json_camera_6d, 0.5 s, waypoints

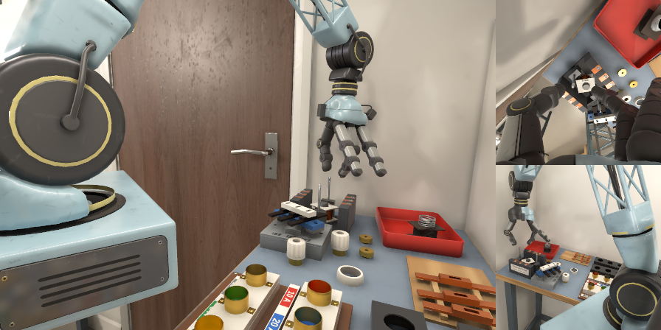R 224 2 702, -7 98 16, 27 18 -95, 48, tips 0 -36 176, 30 124 157, 0 34 178, -30 124 158. Camera 264, 0 -99 -17
{"arm": {"position": [0.224, 0.002, 0.702], "rotation": [0.960, 0.023, 0.279, 0.271, 0.177, -0.946], "gripper": 0.048, "thumb": [0.000, -0.036, 0.176], "index": [0.030, 0.124, 0.157], "middle": [0.000, 0.034, 0.178], "ring": [-0.030, 0.124, 0.158]}}

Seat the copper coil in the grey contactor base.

{"arm": {"position": [0.235, 0.043, 0.719], "rotation": [0.967, 0.133, -0.217, -0.235, 0.141, -0.962], "gripper": 0.047, "thumb": [0.000, -0.036, 0.176], "index": [0.030, 0.125, 0.157], "middle": [0.000, 0.034, 0.178], "ring": [-0.030, 0.124, 0.158]}}
